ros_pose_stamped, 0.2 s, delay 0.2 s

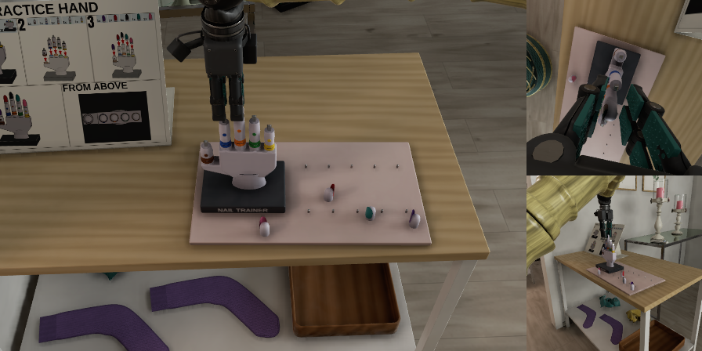R 848 -21 232, 2 0 -100, 91 -42 2, 27. Camera 156 228 869, 61 -27 -74, -42 -91 -1
pose: {position: {x: 0.8478, y: -0.0213, z: 0.2321}, orientation: {x: 0.844, y: 0.537, z: 0.006, w: 0.006}}
gripper: {position: 0.0269}

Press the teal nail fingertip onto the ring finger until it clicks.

pose: {position: {x: 0.8477, y: -0.0211, z: 0.2371}, orientation: {x: 0.844, y: 0.536, z: 0.007, w: 0.005}}
gripper: {position: 0.0271}
